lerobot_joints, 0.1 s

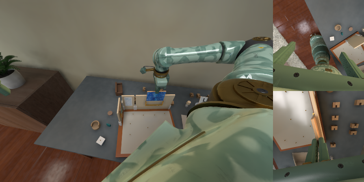R joints 83 88 -91 131 112 -99 23, 306 -383 227, -2 -2 -100, 77 -63 0, 5. L joints 134 33 -110 97 158 -109 94, 435 152 471, 0 0 -100, 0 -100 0, 110. Torso joints 414. Base. Head -41 49. Camera 101 -51 649, 50 -43 -75, -65 -76 0
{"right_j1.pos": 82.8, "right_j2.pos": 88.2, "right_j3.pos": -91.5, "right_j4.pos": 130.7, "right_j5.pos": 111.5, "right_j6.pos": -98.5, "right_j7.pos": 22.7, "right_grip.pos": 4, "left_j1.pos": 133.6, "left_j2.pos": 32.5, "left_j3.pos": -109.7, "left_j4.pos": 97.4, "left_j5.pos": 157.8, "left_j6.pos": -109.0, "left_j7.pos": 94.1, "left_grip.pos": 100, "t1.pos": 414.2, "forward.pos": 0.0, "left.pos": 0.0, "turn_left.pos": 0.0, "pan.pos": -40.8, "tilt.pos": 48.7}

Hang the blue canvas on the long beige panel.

{"right_j1.pos": 82.1, "right_j2.pos": 87.9, "right_j3.pos": -91.9, "right_j4.pos": 130.1, "right_j5.pos": 110.3, "right_j6.pos": -97.4, "right_j7.pos": 22.1, "right_grip.pos": 0, "left_j1.pos": 133.6, "left_j2.pos": 32.5, "left_j3.pos": -109.7, "left_j4.pos": 97.4, "left_j5.pos": 157.8, "left_j6.pos": -109.0, "left_j7.pos": 94.1, "left_grip.pos": 100, "t1.pos": 414.2, "forward.pos": 0.0, "left.pos": 0.0, "turn_left.pos": 0.0, "pan.pos": -40.7, "tilt.pos": 48.7}
